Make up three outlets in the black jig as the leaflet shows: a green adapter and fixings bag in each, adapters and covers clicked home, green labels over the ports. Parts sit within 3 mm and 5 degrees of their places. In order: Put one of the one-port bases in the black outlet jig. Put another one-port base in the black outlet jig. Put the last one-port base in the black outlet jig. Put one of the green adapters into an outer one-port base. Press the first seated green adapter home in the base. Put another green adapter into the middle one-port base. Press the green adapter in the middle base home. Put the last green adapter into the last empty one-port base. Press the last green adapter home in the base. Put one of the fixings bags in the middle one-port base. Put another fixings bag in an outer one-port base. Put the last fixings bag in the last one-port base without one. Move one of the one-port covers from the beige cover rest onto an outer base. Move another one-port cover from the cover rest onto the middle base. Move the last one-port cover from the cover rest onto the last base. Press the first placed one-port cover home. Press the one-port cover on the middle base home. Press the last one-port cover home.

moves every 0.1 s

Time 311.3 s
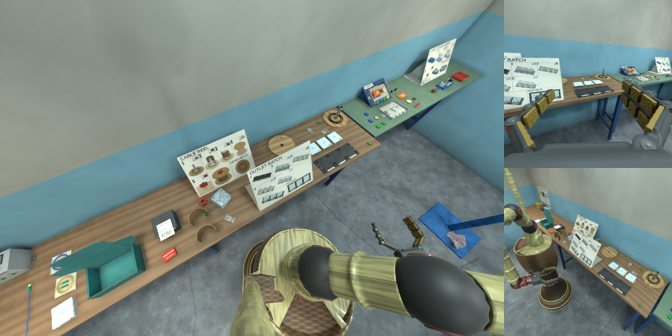C559 R650687295488507599599490513132e633581231

R499499500
B500499501
B499495504
B499491507
B498486511
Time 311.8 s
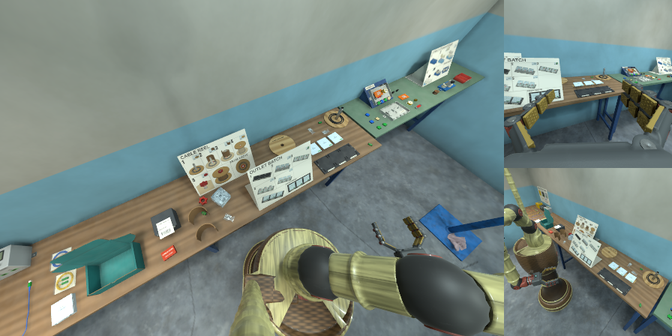C559 R651687295488507599599490512132e634581231

B498482514
B497477518
B496473521
B496469524
B496466527
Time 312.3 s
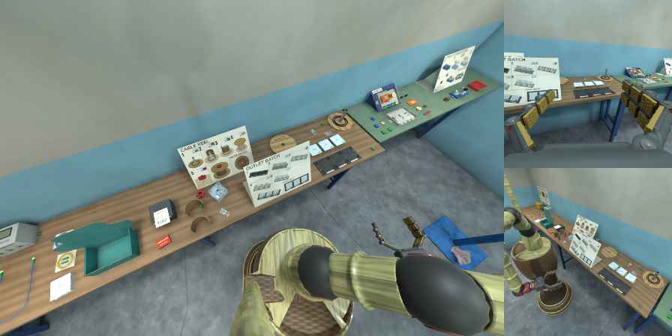C559 R651687295488507599599490512132e632581231

B496462530
B496459532
R499498500 B495457534
B495456535
B495454536
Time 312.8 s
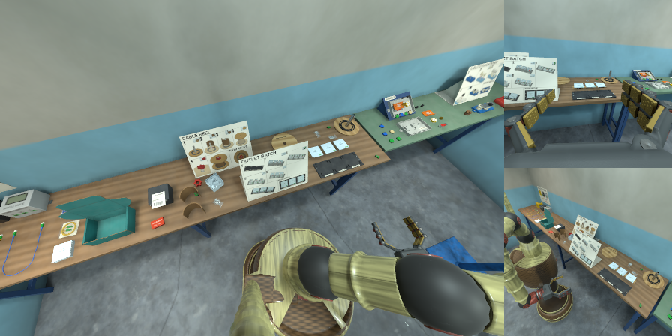C559 R650687295488507599599490512132e631581231

B495453537
B495452538
B495452538
B495452537
B495453536
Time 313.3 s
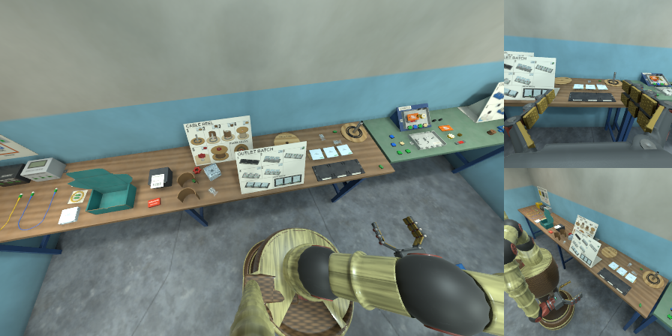C559 R650687295488507599599490513132e630581231

B495455535
B495457534
B495459533
B495461531
B496464528
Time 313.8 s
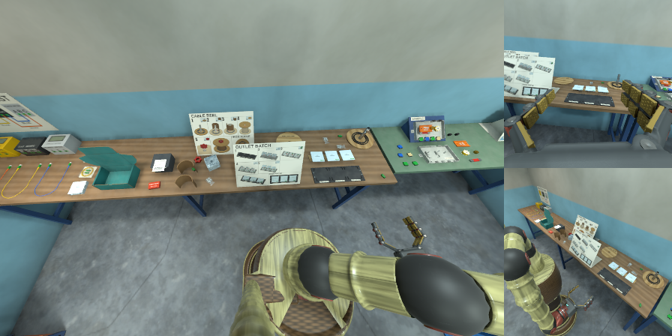C559 R650687295488507599599490513132e631581231

B496468525
B497472522
B497476519
B497480516
B498484512
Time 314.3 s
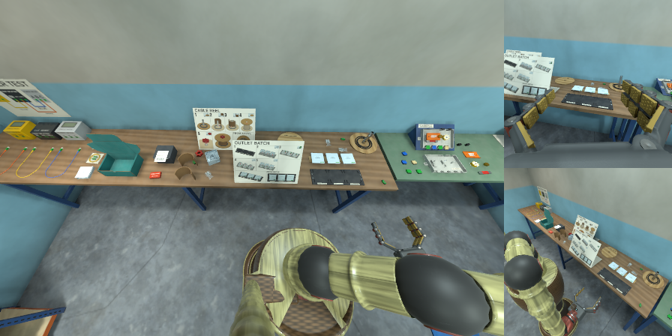C559 R650687295488507599599490513132e631581231

B499489508
B499494505
hold
hold
hold
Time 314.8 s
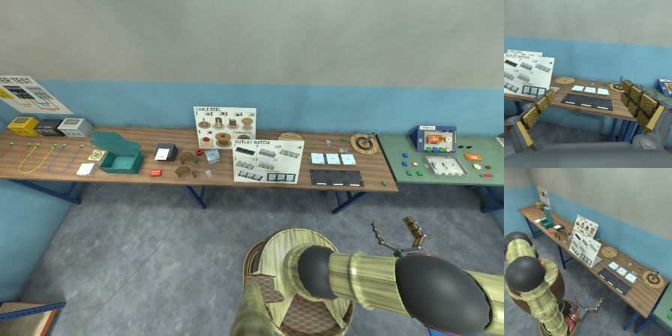C559 R650687295488507599599490513132e633581231

hold
hold
R477493512492497505474
R454486524483493509500
R442483530479491510500
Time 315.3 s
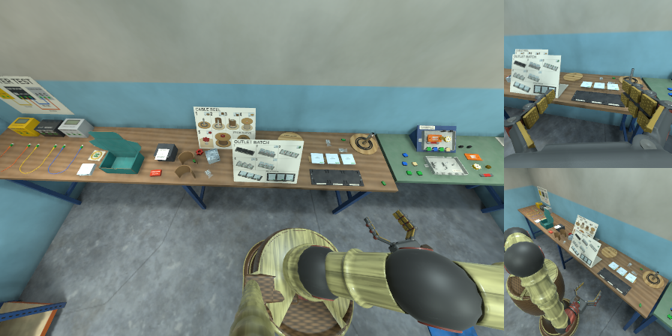C559 R638684302481521596598501519132e626571237

R442484530479490509500
R445484529479489506500
R447484528480488503500
R446485527481487499500
R445485527481487495500
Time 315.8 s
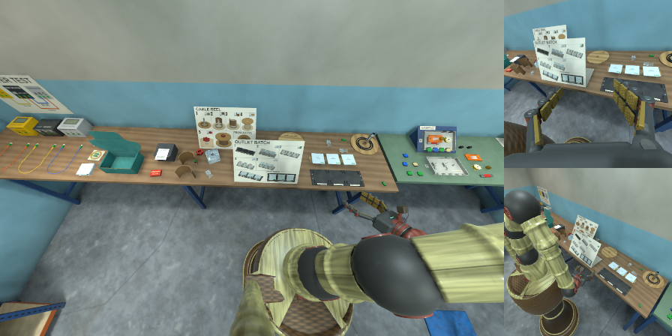C560 R610677317462552576592517534106e602545255

R444484527482487492500
R443484527483487491500
R445485526487488490500
R448486526492488489500
R451487524495489488500
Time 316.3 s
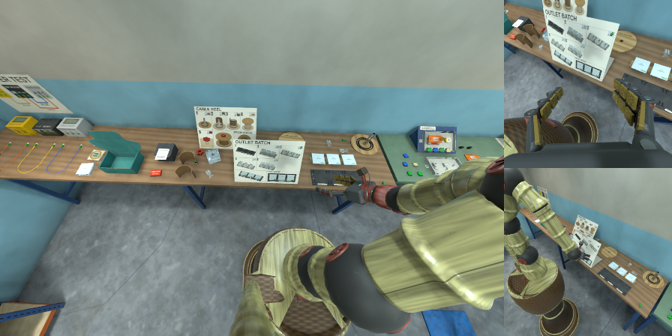C560 R583670331461576551586511550106e568530261

R452488524496490488500
R451487524497491489500e465494485
R449488526499491490500e474497485
R447488528501492491500e482497488
R446488528502493492500e488497493
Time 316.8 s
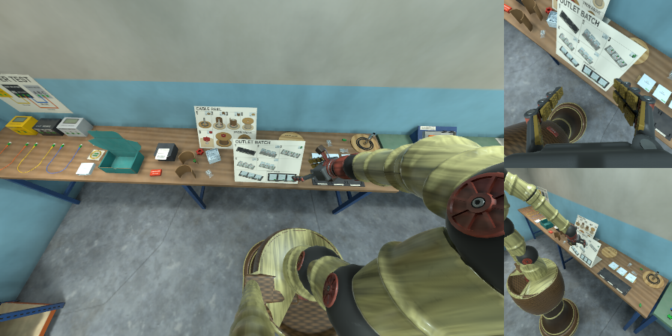C560 R556665346471586542578496562106e552526254

R446489528504494493500
R446490529505496495500
R445491529505498497500
R445491529506498498500
R445492528507499499500
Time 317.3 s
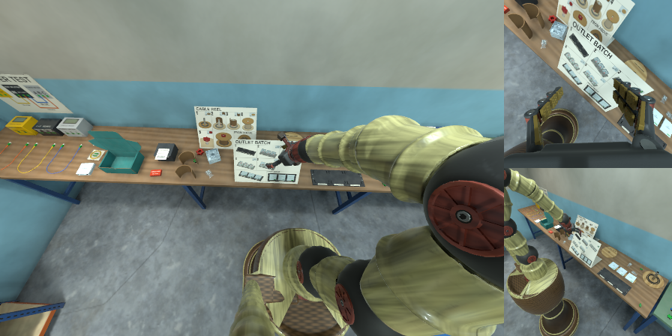C560 R530662360477586546574484566106e548525258

R445492528507501501500
R445494528507503503500
R446495529508503504500
R446496529508503504500
R446497528508504505500
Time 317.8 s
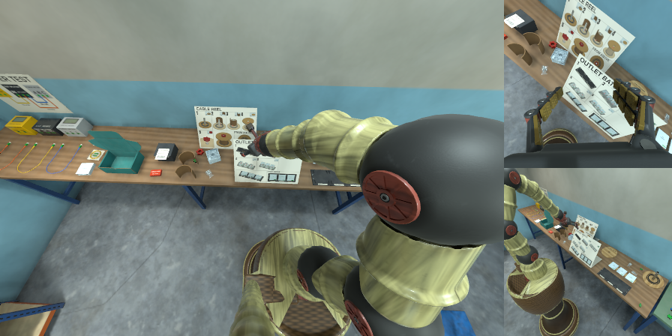C560 R501661376478579558577478560106e542532267

R446500528508505507500
R446504528508505508500
R446507528508505509500
R447510528508506510500
R449515527508506511500
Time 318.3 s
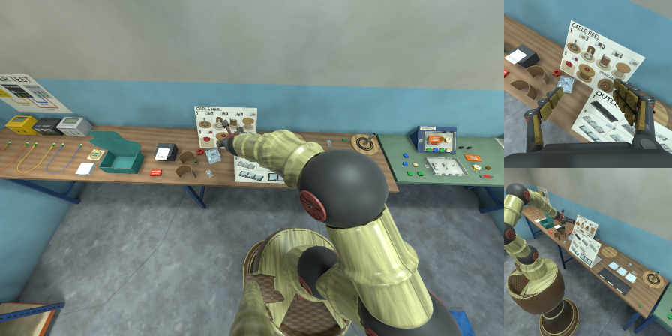C560 R469667394475566571587483547106e532553274

R450519526507505512500
R453525524506504512500
R456530523506504511500e473552524
R460536520505504510500
R464541518504503509500
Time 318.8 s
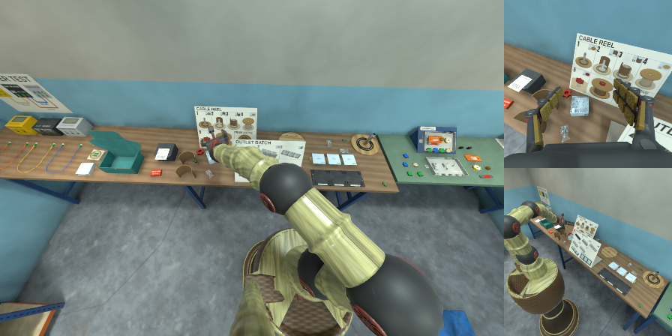C560 R445684408471555578593495538106e519581285

R472547513503502507500
R480551509501501505500
R487553506500501503500
R492553503499500501500
R496543500
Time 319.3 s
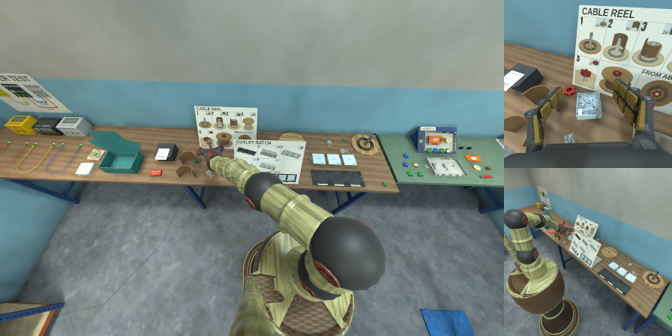C560 R437712412471555578594500535106e510606294

R500521498
hold
R502496498500500500500
hold
hold
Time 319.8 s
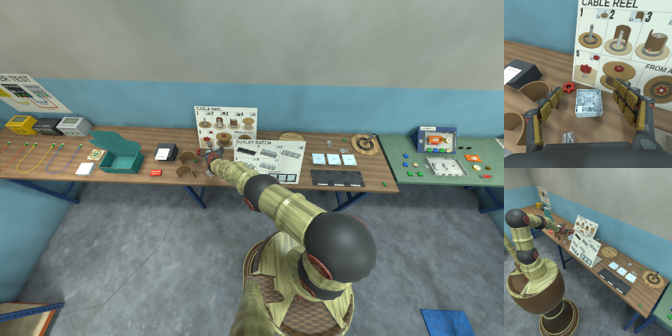C560 R436715412470555578594500535106e509611295

R498506506e491506512
R496515511500501500500e486511519
R495525513e483517524
R495531512500501501500
R497534508
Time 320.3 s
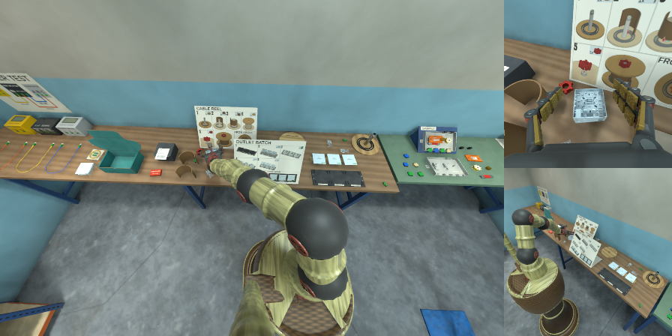C560 R434727418471555579594500534106e504617302

R500532504
R501526500
R501518499
R501512498500500500500
R501508498
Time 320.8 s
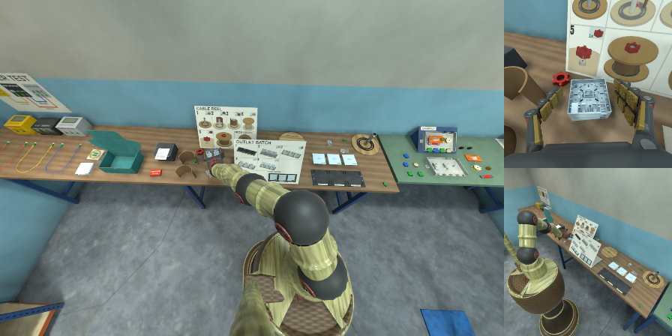C560 R434740419472555579594500534106e502629305

hold
R501499499
hold
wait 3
R502497498
R503496498
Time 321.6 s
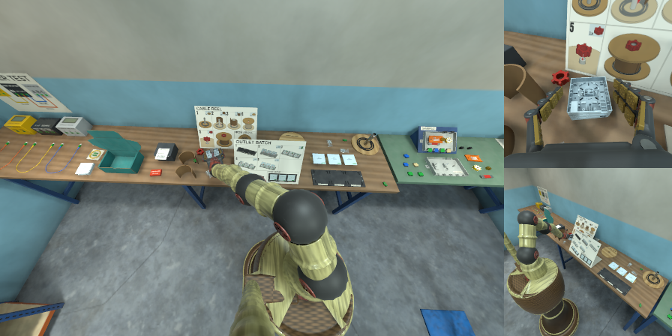C560 R434740419472555579594500534106e502630305

R502496498
hold
hold
R501498499500500500473
hold
R502498500
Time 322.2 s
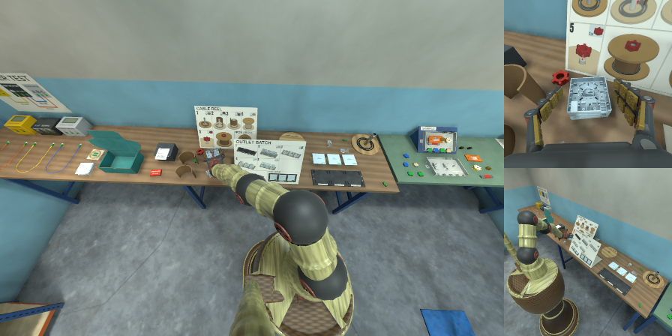C560 R434740419472555579594500534106e502629305

R502498500501500500500
R501498499
hold
hold
hold
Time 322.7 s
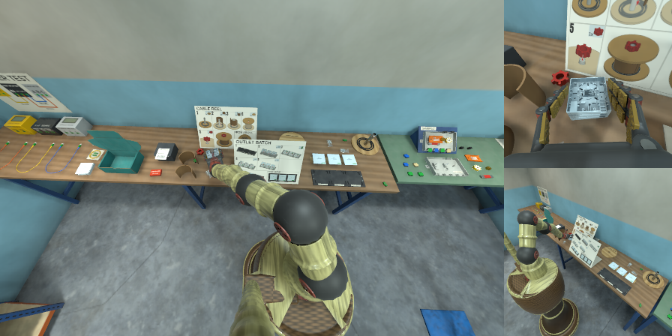C560 R434740419472554579594500534086e502630305

hold
hold
R502498499500500500491
hold
hold
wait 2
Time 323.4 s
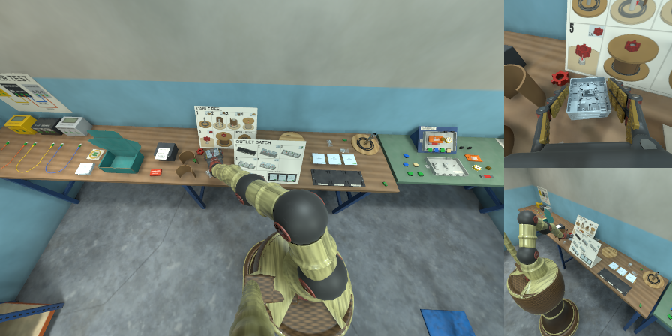C560 R434740419472554579594500534085e502630305

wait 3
R501495499
R502481498501500501500
R502463498
R504447499502500501500
R507438499502500501500
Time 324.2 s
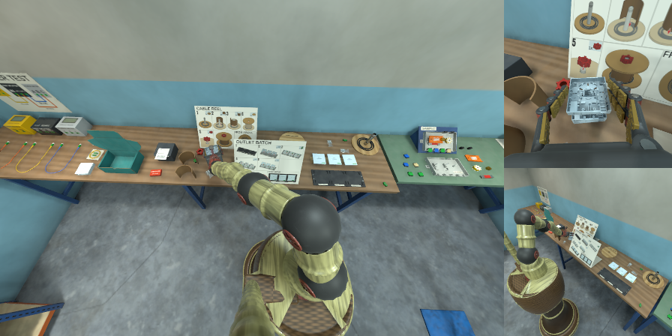C560 R435727418471553580594500534085e505620302

R512435498502501500500
R515435498
R520437497501501499500
R526439496501502498500
R533443495500502496500
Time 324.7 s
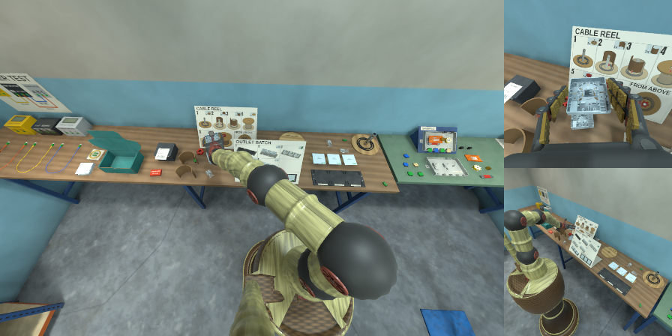C560 R443695417472551582594499533085e513596294

R538446494499502495500
R544451493498502494500
R549457492497503494500
R554464491496503493500
R557469490495503493500
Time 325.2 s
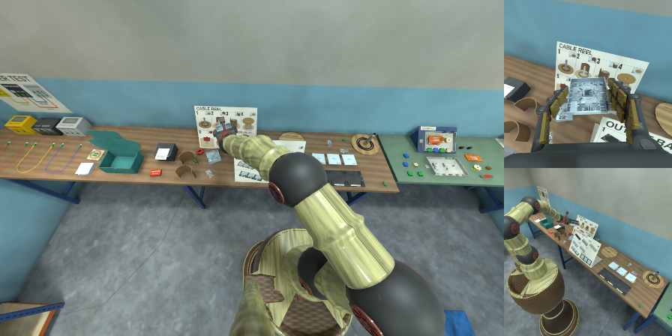C560 R466672414480556581595490530085e525570286

R560475490493503494500
R562480490493503494500
R563486489493503494500
R564490488492503495500
R565494488492503496500
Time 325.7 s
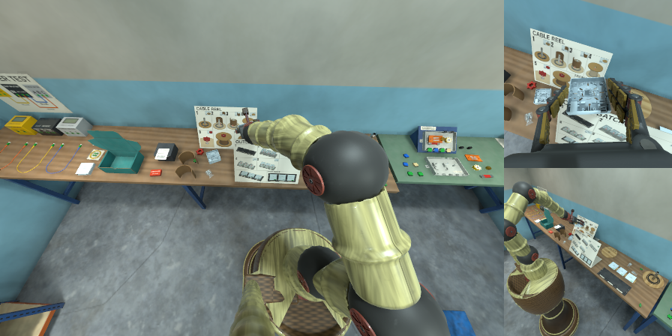C560 R494663409488566575595485528085e535550281

R565497489492503497500
R565501489492503498500
R565503489493503499500
R565506488494503500500
R565507487494503501500
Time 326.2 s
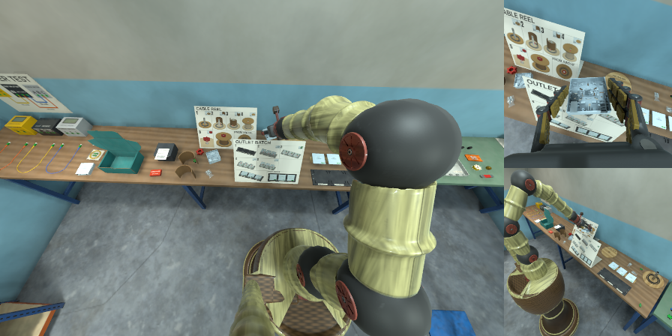C560 R531664403493576565596487526085e545539281

R565508487494504501500
R564510488495504502500
R564512489496504503500
R564512488498504503500
R563512488499504504500
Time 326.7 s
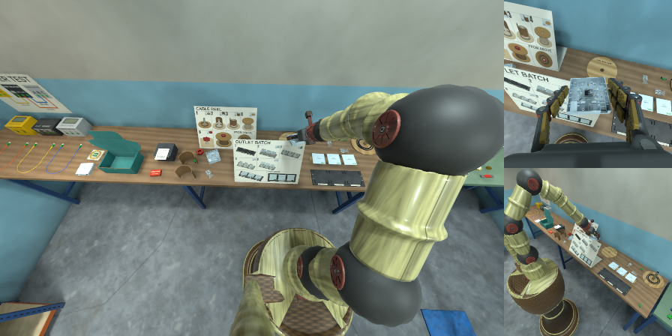C560 R564670397492581559598494521085e556538284

R561513487500504504500
R561514489501504504500
R561516489502504504500
R561517489503505504500
R559517489504505503500
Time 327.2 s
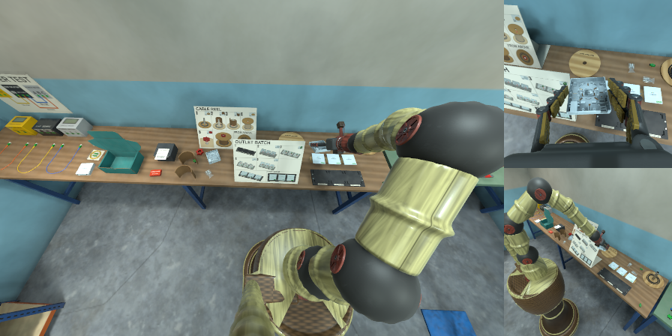C560 R593678392488579561599503516085e571546288

R559517489505505502500
R558519489506505502500
R557521489507505501500
R556523490507505500500
R555525490508505499500
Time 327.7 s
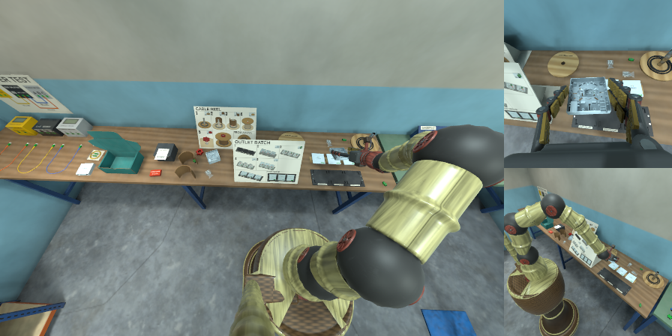C560 R627690386490571570599507508085e589559290

R553528490508505499500
R552531490508505498500
R550533491508505497500
R546537492508504496500
R542542492507504496500
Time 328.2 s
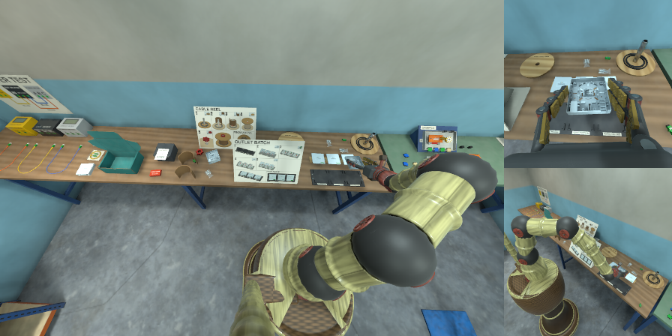C560 R652706382496561579600504502085e608581291

R537547493506504496500
R530550494504504497500
R520550496502504498500
R511547497501503499500
R504536498
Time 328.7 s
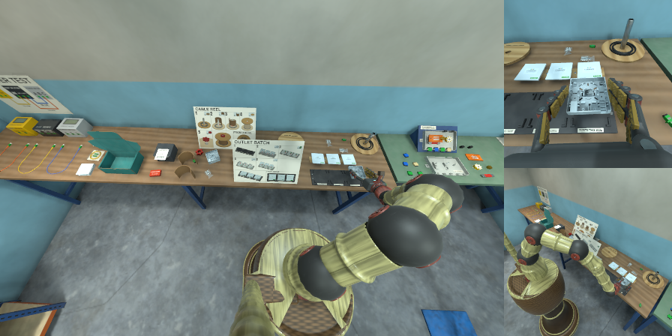C560 R669736379502554584600500497085e621608292

R500523499500501500500
R499510500
R498502500
hold
hold
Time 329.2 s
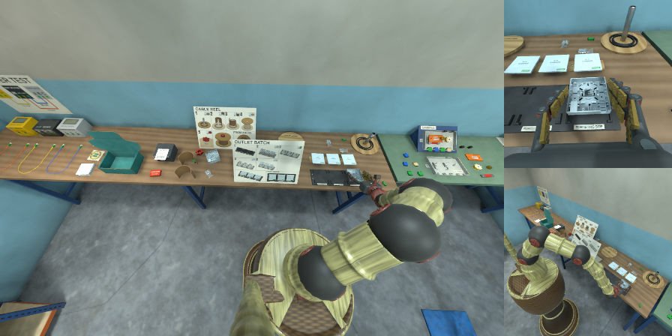C560 R670742379503554584600500496085e622614293

hold
hold
R498498499
R497498500
hold
hold
